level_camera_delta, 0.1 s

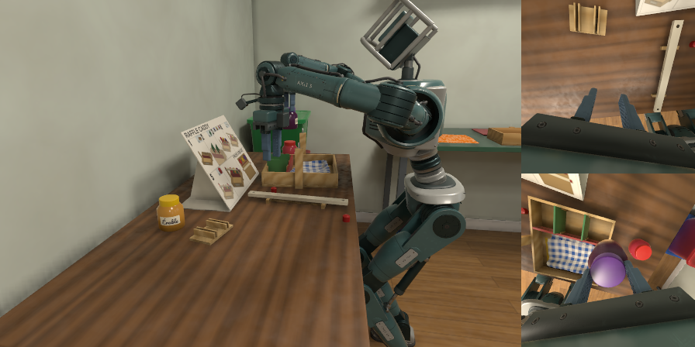R 125 172 1546, -1 100 -1, -32 1 95, 56. L 23 219 879, -2 100 0, 54 1 84, 40. Base. Camera 1248, -1 30 96, 100 3 0

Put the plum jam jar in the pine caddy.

R477541477500498500490 L500499500500500500500 B500500500
